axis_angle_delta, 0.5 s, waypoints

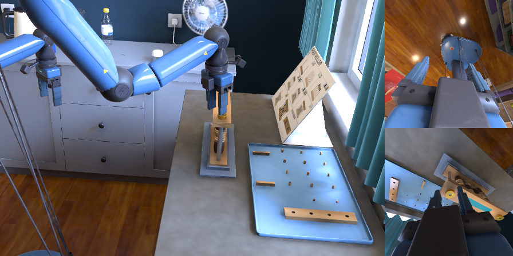R 604 -293 233, 9 -2 -100, -5 100 -2, 41. L 257 233 144, 0 0 -100, 10 -100 0, 94. Base. Camera -234 -1254 832, 54 70 -47, 80 -59 4

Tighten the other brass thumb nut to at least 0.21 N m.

right position: -8.9 -0.1 2.4; rotation: -0.15 -0.98 -0.10 19.7
left position: -0.1 0.0 0.0; rotation: 0.04 -1.00 -0.01 0.1
base: 0.0 0.0 0.0
